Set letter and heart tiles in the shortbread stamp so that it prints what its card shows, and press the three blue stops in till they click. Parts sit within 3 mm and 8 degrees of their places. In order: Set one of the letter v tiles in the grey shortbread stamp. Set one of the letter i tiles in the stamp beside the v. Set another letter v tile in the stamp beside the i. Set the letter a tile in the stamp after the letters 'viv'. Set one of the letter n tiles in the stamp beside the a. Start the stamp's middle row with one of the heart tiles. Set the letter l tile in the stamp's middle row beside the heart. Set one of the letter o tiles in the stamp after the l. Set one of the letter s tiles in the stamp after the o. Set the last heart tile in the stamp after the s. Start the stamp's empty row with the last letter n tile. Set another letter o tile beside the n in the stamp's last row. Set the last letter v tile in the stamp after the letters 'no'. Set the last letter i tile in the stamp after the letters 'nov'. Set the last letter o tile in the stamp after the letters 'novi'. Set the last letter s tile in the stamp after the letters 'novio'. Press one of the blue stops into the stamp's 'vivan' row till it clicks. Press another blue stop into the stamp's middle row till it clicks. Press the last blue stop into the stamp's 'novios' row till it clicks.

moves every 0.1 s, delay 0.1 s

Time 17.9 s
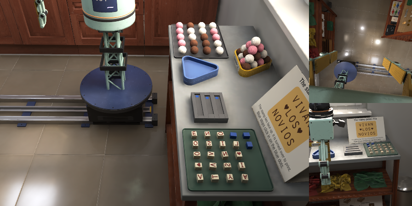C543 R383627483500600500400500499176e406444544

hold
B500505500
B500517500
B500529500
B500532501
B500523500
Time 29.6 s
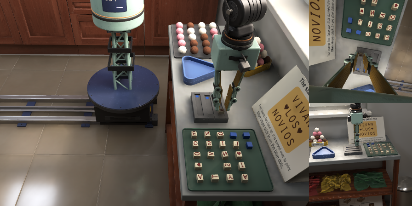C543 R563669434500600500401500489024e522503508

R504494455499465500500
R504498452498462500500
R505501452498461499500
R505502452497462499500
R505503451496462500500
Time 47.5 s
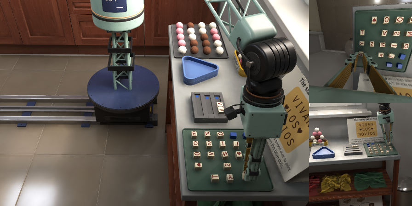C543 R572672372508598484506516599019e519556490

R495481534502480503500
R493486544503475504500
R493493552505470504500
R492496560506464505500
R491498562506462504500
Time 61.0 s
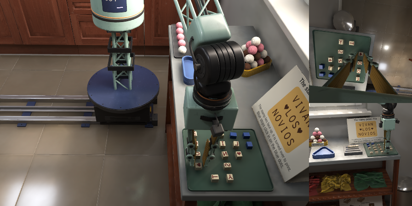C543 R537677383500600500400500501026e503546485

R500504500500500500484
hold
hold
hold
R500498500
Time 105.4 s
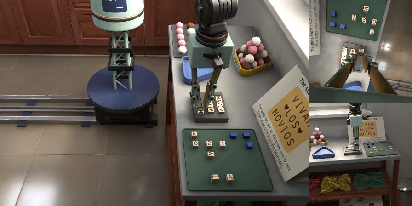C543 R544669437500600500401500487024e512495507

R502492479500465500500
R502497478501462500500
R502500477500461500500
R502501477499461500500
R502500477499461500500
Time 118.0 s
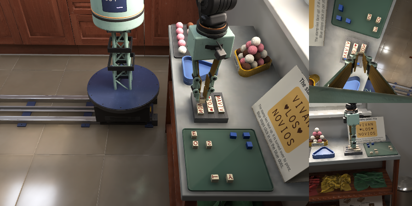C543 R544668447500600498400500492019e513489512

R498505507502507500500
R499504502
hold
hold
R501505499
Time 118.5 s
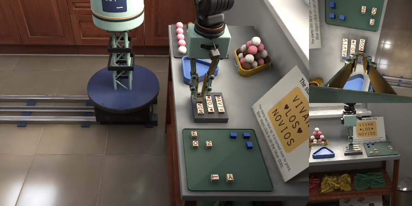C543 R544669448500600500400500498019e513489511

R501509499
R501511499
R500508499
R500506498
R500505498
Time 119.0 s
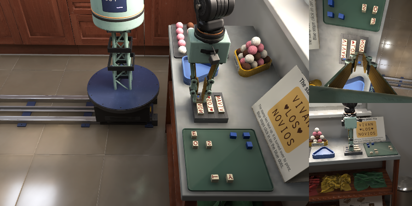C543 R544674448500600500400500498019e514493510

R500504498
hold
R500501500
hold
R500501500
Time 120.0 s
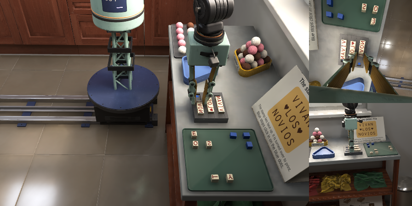C543 R544675447500600500400500498027e514494509

hold
hold
R500499500
R500494500
R500488499500499500500
R498485493500493500500
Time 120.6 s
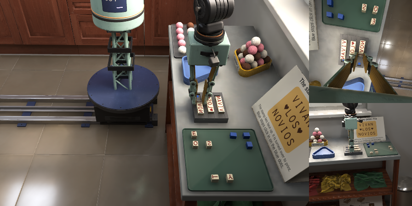C543 R544673447500600500400500498024e514492510

R497486484500485500508
R495490473500475500500
R493493465500468500500
R492497461500464500500
R492499460500463500500
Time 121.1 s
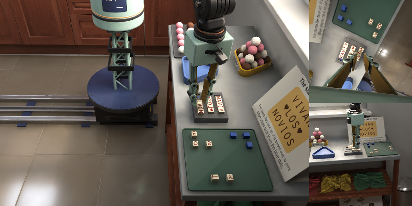C543 R541667434500600501409500458032e509496505

R493500461499463500500
R492502461499463500500
R492503460498463500500
R492506461498463499500
R493509462498464499500
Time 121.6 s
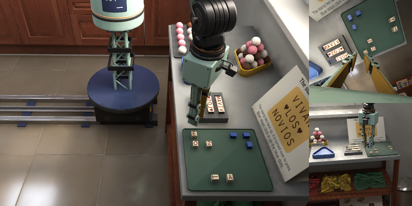C543 R537667413500600502459501409032e505510496

R494511468498471499500
R496512479498481500500
R498510489497490500500
R500508496
R500505500498500500500
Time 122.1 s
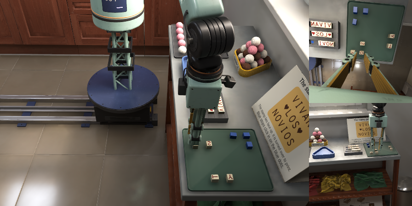C543 R535673401500600501498501400032e503521492

hold
hold
hold
R500505499500500500494
R500511499
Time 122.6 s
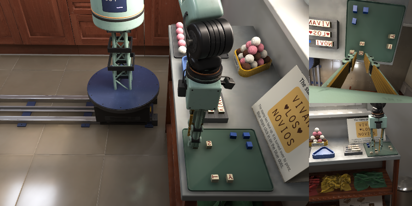C543 R535674401500600500497500400032e503521492

R500513499
R500509500
R500504500
R500502500499501500484
hold
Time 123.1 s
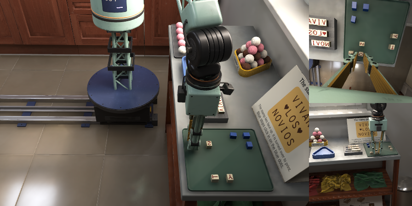C543 R535678401500600500497500400023e503524491

R500500500500500500500
hold
R500499500
R500491500
R500481502500501500500
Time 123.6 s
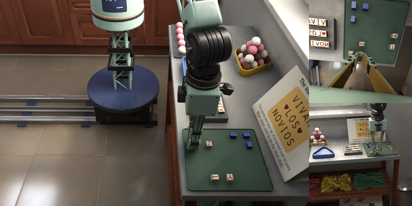C543 R535678401500600500497500400019e503523491

R501475509500507500500
R503476518501515500500
R506482530501525500500
R507487540501534500500
R508494545501537500500
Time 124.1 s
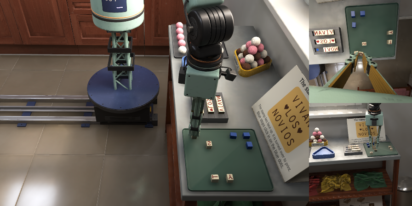C543 R536667411501600499468499405019e505505499

R508498545502537500500
R508500544503537500500
R508500544503537500500
R507501544503536500500
R507503543502536500500
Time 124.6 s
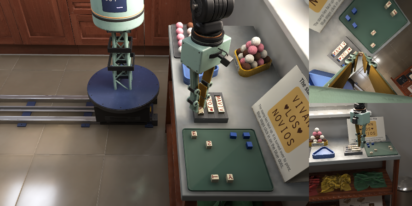C543 R541666435500600498414499449019e510491508

R507504542502536500500
R506505533502528500500
R504506523502518500500
R502506511502510500500
R500503503
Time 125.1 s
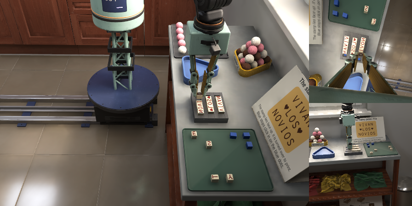C543 R544669452500600499400500498019e514487513

hold
R500501500501500500500
hold
hold
R500505499
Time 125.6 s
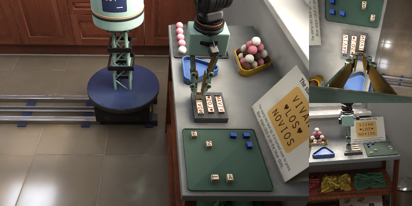C543 R544669453500600500400500499019e514488513

R501509499
R501511499
R500508500
R500506499
R500505498
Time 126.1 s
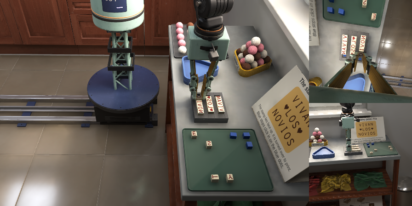C543 R544673452500600500400500499019e515491511

R500504498
hold
R500501499
hold
hold
hold
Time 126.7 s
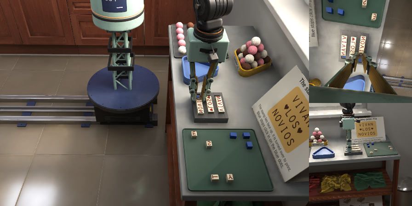C543 R544674451500600500400500499019e515492511

R500501500500500500510
R500501500500500500505
hold
hold
hold
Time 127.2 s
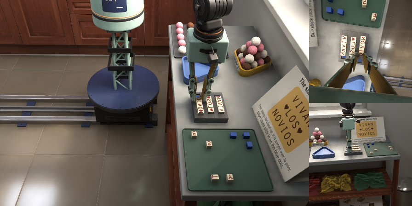C543 R544675451500600500400500499024e515492510

hold
R500497500
R500491500
R501486496500504500500
R502485488500511500500
R503487476500520500508
R504491464500530500500
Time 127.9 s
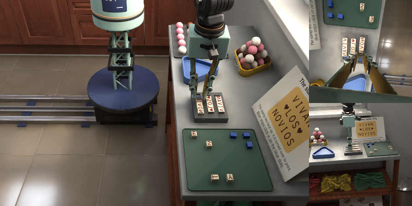C543 R545669448500600500401500510024e513490511

R506495456500538500500
R507499453500541500500
R507501452499542500500
R506502451499543500500
R506504452498542500500
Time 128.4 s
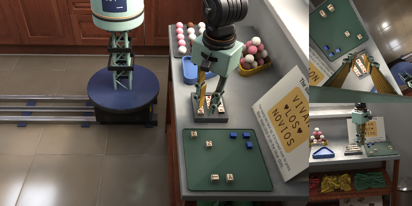C543 R548667424499600502433498574032e512506502

R506507454497540499500
R506510458497537499500
R504512468497528500500
R503513479498518500500
R502510490497508499500
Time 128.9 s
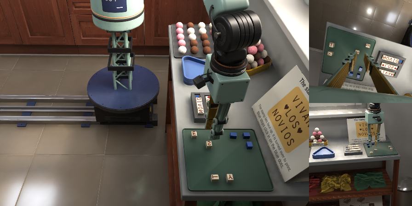C543 R550671403499600502492498600032e512525493

R501508496497502499500
hold
R500502500
hold
hold
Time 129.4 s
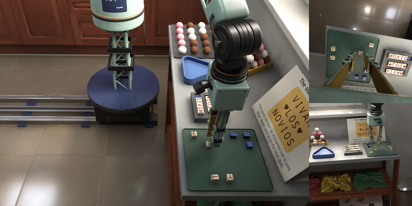C543 R550673401500600500496500600032e512526493

R500505499500500500494
R501510499
R501513500
R500510500
R500505500
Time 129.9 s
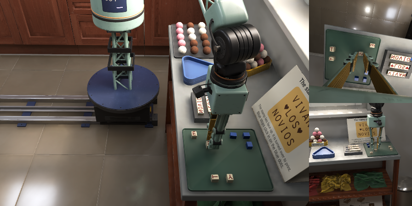C543 R550678401500600500496500600026e512529492

R500503500500500500484
hold
hold
hold
R500498500
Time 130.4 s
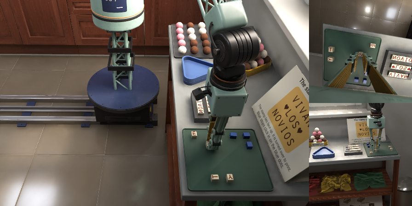C543 R550679401500600500496500600019e513530492

R500490500
R499481501500498500500
R498475509500492500500
R498476519500485500500
R497481533501475500500
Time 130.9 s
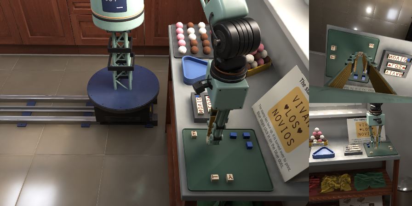C543 R550671404500600499488501599019e512518496

R495487544501466501500
R494494551502460501500
R494497553502458501500
R494500553503458501500
R493501554503458502500
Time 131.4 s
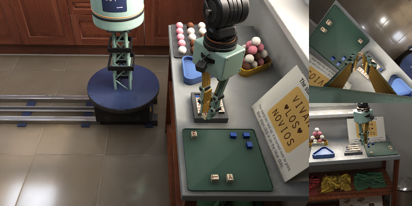C543 R547666428501600497428502569019e512496507

R493502552503459502500
R494504549503461501500
R495505541503467501500
R497506529502477501500
R498505516502487501500
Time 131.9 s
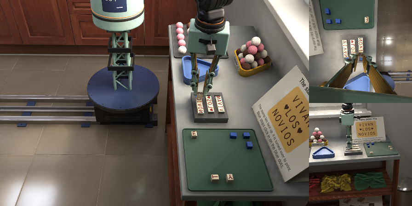C543 R544668454501600498400501507019e514485515

R499504506
R500503501
R501502500501500500500
hold
hold
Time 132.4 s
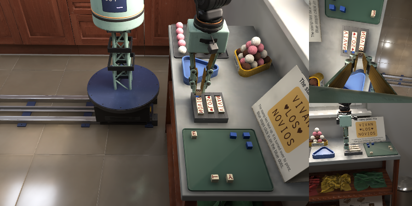C543 R544669457500600500400500499019e515486514

hold
R500504499
R500508499
R500510499
R500509499
R500507498
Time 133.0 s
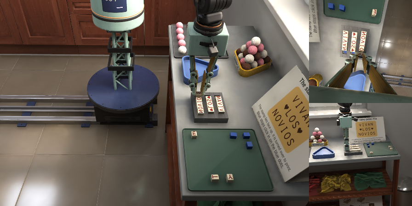C543 R544672456500600501400500499019e515489513

R500505498
R500503499
R500503499
hold
hold
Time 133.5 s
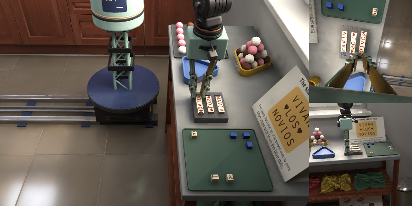C543 R544675455500600500400500499019e515490512

hold
hold
R500500500500500500510
R500500500500500500505
hold
hold
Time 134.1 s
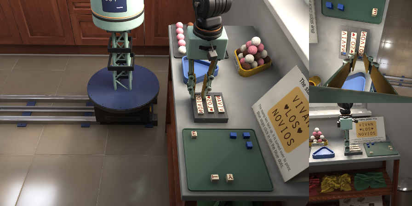C543 R544675455500600500400500499029e515490512

hold
hold
R500499500
R500494500
R502488498
R507485493
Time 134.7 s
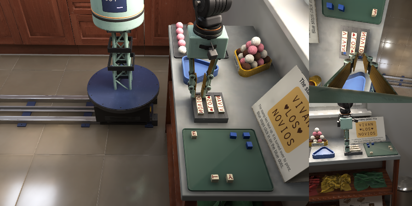C543 R544672455500600500400500499024e515489513

R513486485500499500508
R522490475
R530494467
R536498460
R539500455
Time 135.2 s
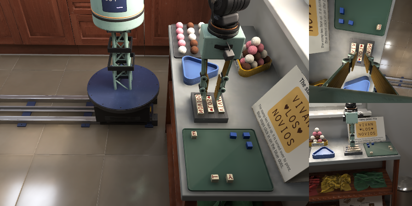C543 R557667441499600501400499498032e520496511

R540502454
R540505455
R537508459498499499500
R531511466
R522513475
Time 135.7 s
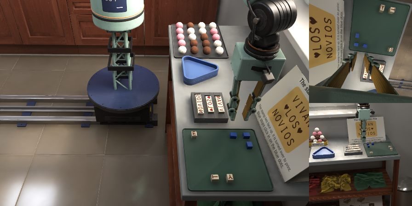C543 R576669419498600503400498497032e529521503

R513512484
R506510492
R502508497
hold
hold
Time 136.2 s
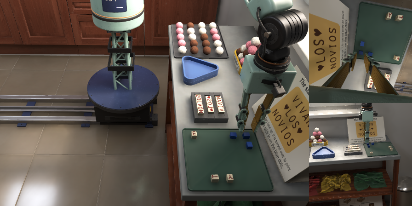C543 R580674414499600501400499497032e530529501

hold
hold
R500506500500501500494
R500511499500502500500
R500512499
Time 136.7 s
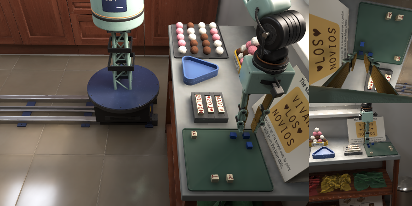C543 R580676414500600500400500499026e530530501

R500509500
R500506500
R500504500499500500484
hold
hold
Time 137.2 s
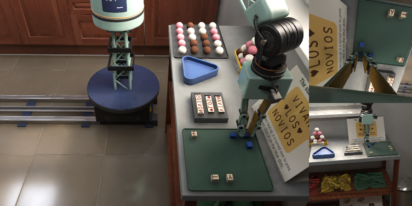C543 R580679414500600500400500499019e531531501

hold
R500499500
R500490500
R499481502
R496475510
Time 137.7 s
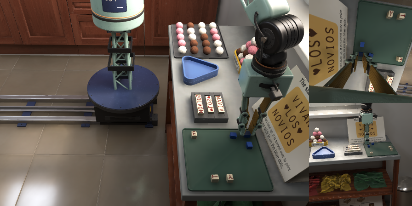C543 R580675414500600499400500499019e530528502

R492476519501500500500
R486481534
R480487546
R476494556
R475498561
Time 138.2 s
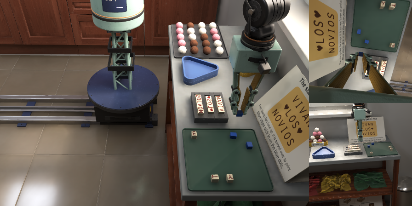C543 R572666434501600498400501499019e527502511

R476502558
R480504549
R486506535
R491506522
R496505510
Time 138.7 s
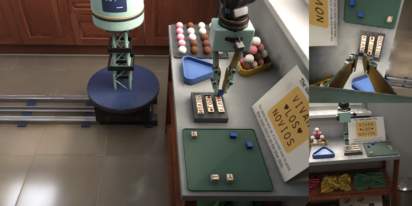C543 R562668457500600498400500499019e525489518

R499505503
hold
hold
hold
hold
R500503499
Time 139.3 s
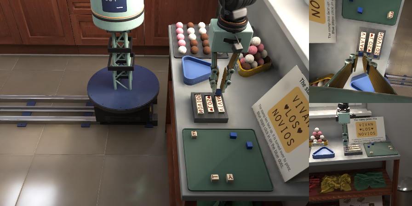C543 R562669458500600500400500499019e526490518

R499507499500499500500
R499509499
R500508499
R500507500
R500507500
